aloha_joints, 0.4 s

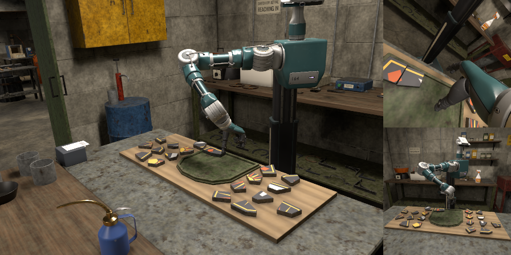R joints 67 95 -101 116 114 -70 -117, 233 -338 85, 0 0 -100, -55 83 0, 96, tips 15 -10 124, 24 103 125, 7 103 125, -10 40 66, -21 39 59. Torso joints 773. Base. Camera 1536 -539 636, -95 2 -32, 4 100 -6
[1.164, 1.663, -1.767, 2.019, 1.993, -1.223, -2.037, 1.00, 0.015, -0.010, 0.124, 0.024, 0.103, 0.125, 0.007, 0.103, 0.125, -0.010, 0.040, 0.066, -0.021, 0.039, 0.059, 0.773, 0.000, 0.000, 0.000]

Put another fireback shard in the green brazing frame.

[1.172, 1.506, -1.721, 2.011, 2.024, -1.005, -1.644, 1.00, 0.015, -0.010, 0.124, 0.024, 0.103, 0.126, 0.007, 0.103, 0.125, -0.010, 0.040, 0.066, -0.021, 0.039, 0.060, 0.773, 0.000, 0.000, 0.000]
